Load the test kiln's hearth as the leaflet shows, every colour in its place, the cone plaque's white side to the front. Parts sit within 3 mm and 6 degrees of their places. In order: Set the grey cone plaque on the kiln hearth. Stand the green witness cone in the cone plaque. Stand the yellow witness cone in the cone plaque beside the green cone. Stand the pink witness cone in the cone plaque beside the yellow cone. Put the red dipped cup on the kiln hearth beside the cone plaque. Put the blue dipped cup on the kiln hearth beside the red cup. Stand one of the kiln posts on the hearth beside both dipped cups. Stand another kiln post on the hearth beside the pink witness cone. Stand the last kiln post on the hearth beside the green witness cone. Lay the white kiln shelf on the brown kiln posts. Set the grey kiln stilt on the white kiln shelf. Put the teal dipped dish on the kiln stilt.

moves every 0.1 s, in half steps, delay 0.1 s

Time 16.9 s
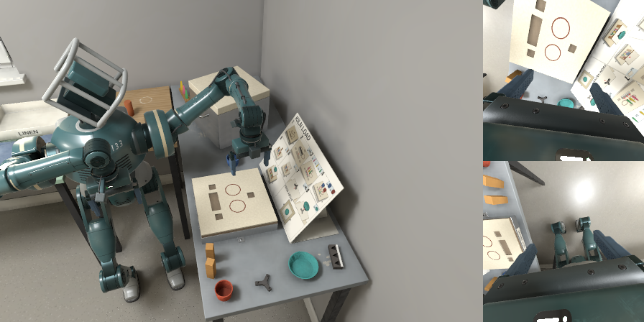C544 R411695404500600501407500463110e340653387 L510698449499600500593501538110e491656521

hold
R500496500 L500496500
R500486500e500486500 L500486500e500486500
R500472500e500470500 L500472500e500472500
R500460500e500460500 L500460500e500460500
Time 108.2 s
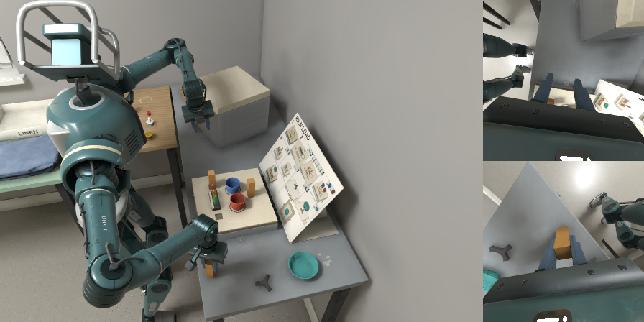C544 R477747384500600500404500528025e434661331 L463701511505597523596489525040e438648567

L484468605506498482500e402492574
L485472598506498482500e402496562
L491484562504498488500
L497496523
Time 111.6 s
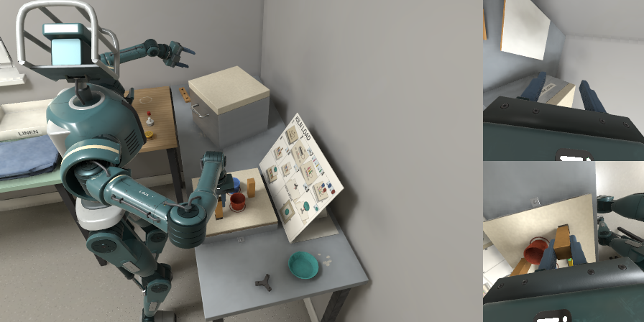C544 R482730434500600500402500479025e472657362 L439693640571549550548414516066e334671576

L477588551506498480504e507510503
L478594541506498480500e517476516
L475596536507496481500e537456534
L475600532506498482500e554474539
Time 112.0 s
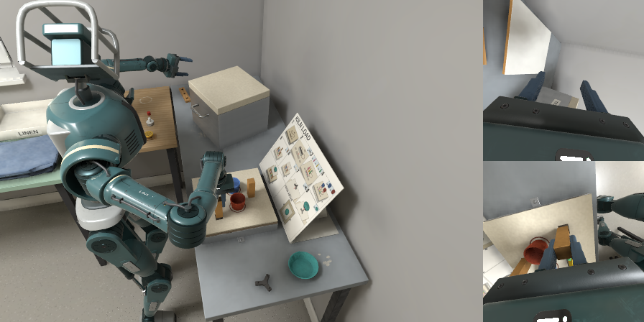C544 R482730434500600500402500479025e472657362 L434711652577535554534407512070e335670577

L477596531506498482504e573492542
L484570524506498487500e579486541
L486544520505498492500e587474539
L488538514504498495500e593480534
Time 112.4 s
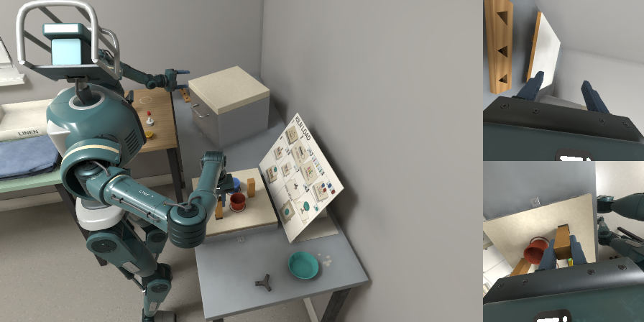C544 R482730434500600499402500479025e472657362 L429730658579523556523403507074e350666586

L489538513503498493500
L489542513501498495500
L489544516501500495500
L489544513503500493500
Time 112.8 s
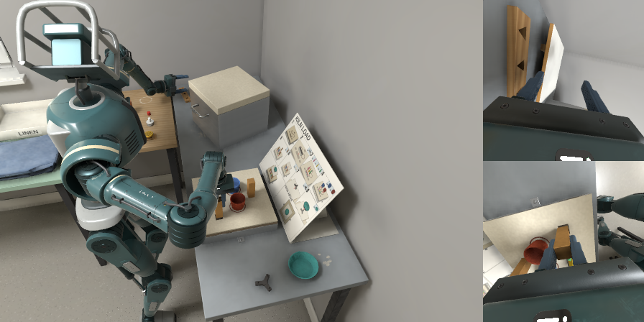C544 R482730434500600500402500479025e472657362 L427739661580518557518402506074e369665592

L495530508
hold
hold
hold
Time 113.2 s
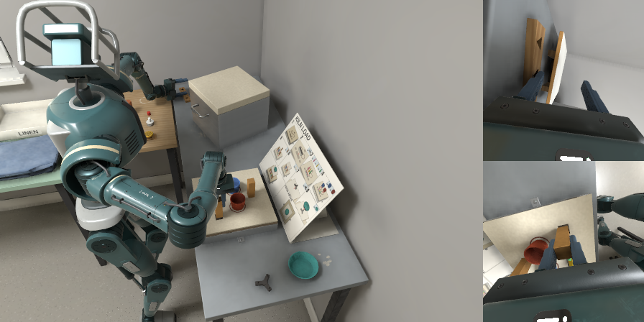C544 R482730433500600500402500479025e472657362 L426744663581514557515401504073e379672592

R498506501501498502500
R498510501
R500510500
R501508502
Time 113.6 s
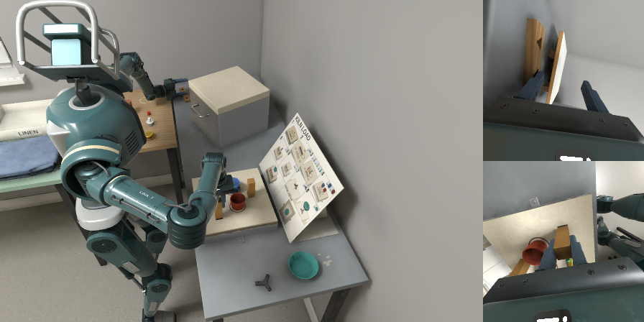C544 R482731433499600500402499478025e472657362 L426744663581514557515401504073e379672592

R501508502
R500508500
R500508500
R500508500
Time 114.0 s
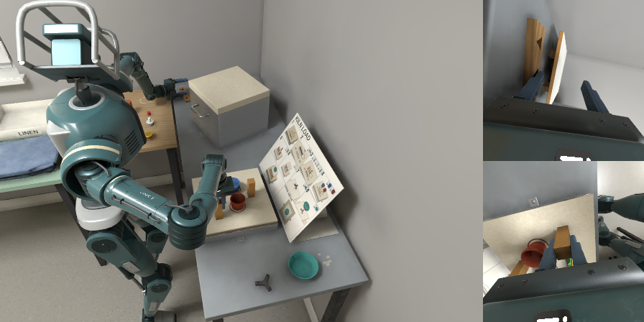C544 R482733433499600500402499478025e472658362 L426744663581514557515401504073e379672592

hold
hold
R498502501500500500511 L499506498
hold
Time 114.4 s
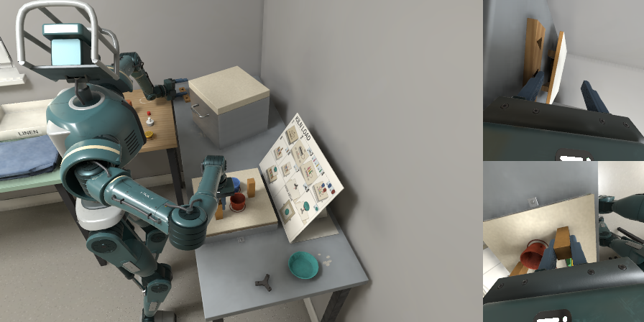C544 R482734433499600500402500478025e472659362 L426744663581514557515401504073e379672592

hold
R501500502
hold
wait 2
R500482500 L514504508498500504496
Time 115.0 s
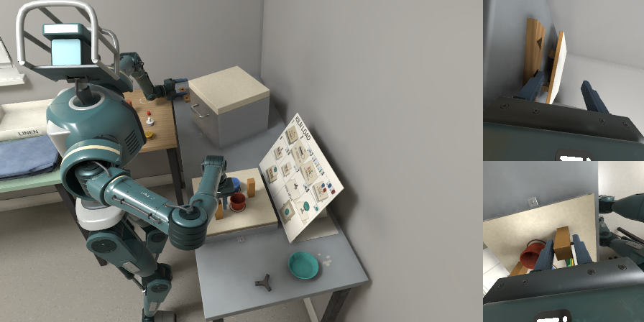C544 R482734434499600500402499478036e472659362 L426744663581514558514401504073e379672592

R500464500 L530504515e503504498
R502446499 L544502518499500503500e506514499
R504440491500504500500 L543504516499500503500e510516497
R512448455500512500500 L546504514e517518497
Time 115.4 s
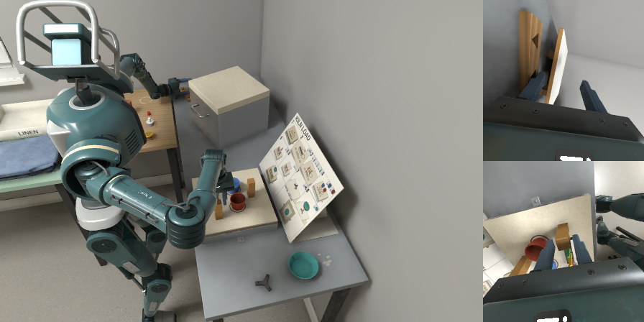C544 R482726433500600500402500478036e471656361 L432745665580516557516401504068e380674591

R524466415500520500500 L546506514e520522495
R534488395500526500500 L541506510e515520493
R542504395498528501500 L532506506499500503460
R552524405498528501500 L519506505499500503460
